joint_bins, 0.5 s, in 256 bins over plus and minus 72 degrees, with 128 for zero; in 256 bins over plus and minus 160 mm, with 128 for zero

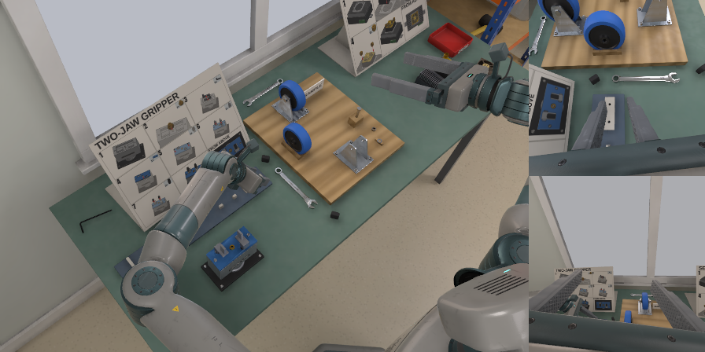R joints 83 78 -29 144 74 -81 -111, 500 -342 516, 94 17 -30, 10 -97 -24, 128. L joints 84 12 -95 77 -82 49 -22, 680 -142 78, 7 -57 -82, -99 -13 1, 38. Torso joints 657. Base. Camera 173 350 1212, 37 -38 -85, -66 -75 4

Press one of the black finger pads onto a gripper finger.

128 128 128 128 128 128 128 255 125 122 122 125 99 113 170 76 128 128 128 128
